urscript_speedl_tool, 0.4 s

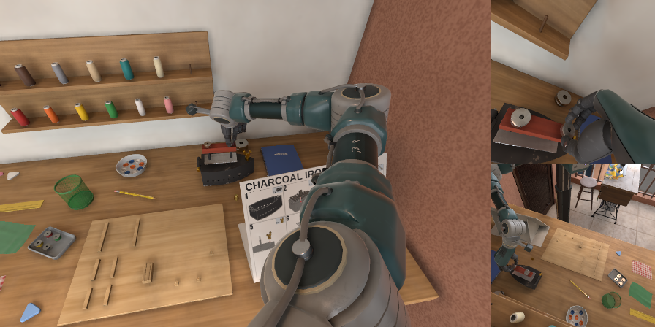R -52 524 640, 0 100 -1, 16 1 99, 18, tips 17 31 123, 24 65 125, 6 63 124, -10 43 56, -22 42 51. Base. Head -60 45. Camera 703, 0 71 71, 100 0 0

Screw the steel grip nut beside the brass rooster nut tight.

speedl(in_tool([0.004, -0.003, -0.002, 0.00, -0.01, 1.05]), a=5)
rq_move(246)
set_thumb([0.000, 0.000, 0.000])
set_index([0.000, 0.000, 0.000])
set_middle([0.000, 0.000, 0.000])
set_ring([0.000, 0.000, 0.000])
set_little([0.000, 0.000, 0.000])
set_base([0.000, 0.000, 0.000])
set_head([0.00, 0.00])
